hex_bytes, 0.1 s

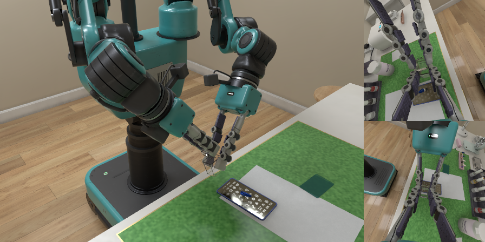R 45 360 489, 54 76 37, 67 -12 -73, 22. L 70 402 499, -36 74 -57, -63 26 73, 23. Camera 513, 0 53 85, 100 0 0

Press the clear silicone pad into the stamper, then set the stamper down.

7E18058398047FA7EDFF5800800800800800800FFF
